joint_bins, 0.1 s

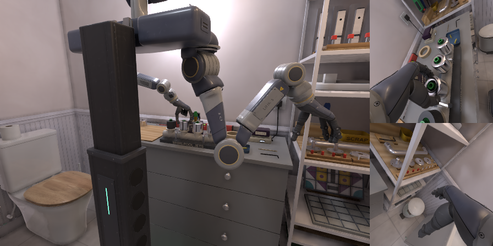R joints 103 29 -30 118 22 -105 1, 209 -565 188, 0 1 -100, 50 -87 -1, 96, tips 15 -12 123, 21 106 124, 4 106 125, -13 107 122, -28 104 102. L joints 42 89 -108 113 59 -41 37, 427 46 132, 0 0 -100, -67 74 0, 52, tips 15 -12 124, 23 -79 126, 6 -79 125, -10 -43 55, -22 -42 51. Torso joints 680. Base. Camera -524 -485 388, 85 47 -24, 48 -88 -1

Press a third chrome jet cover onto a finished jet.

128 128 128 128 128 128 128 255 128 128 128 128 128 128 128 128 128 128 128 128 128 128 128 128 128 128 128 128 128 128 99 128 128 128 128 128 128 128 128 128 128 128 128 128 128 128 128 128 128 128
